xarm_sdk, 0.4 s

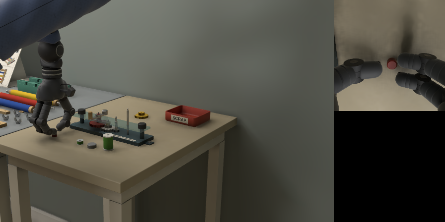R 552 -6 15, 0 -1 -100, -99 -15 0, 19, tips 0 -21 158, 15 20 160, -15 20 160. Base. Camera -244 -1187 506, 72 64 -29, 67 -74 2
arm.set_servo_cartesian([552.1, -6.1, 15.0, 179.8, -0.3, -81.3])
arm.set_gripper_position(103)
arm.move_thumb(0.0, -21.1, 158.2)
arm.move_index(15.2, 19.9, 159.8)
arm.move_middle(-15.2, 20.0, 160.2)
base.move(0.0, 0.0, 0.0)

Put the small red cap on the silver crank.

arm.set_servo_cartesian([551.3, -6.4, 1.2, 179.9, -0.2, -81.4])
arm.set_gripper_position(102)
arm.move_index(15.2, 19.7, 159.7)
arm.move_middle(-15.2, 20.4, 160.8)
base.move(-0.2, 0.0, 0.0)
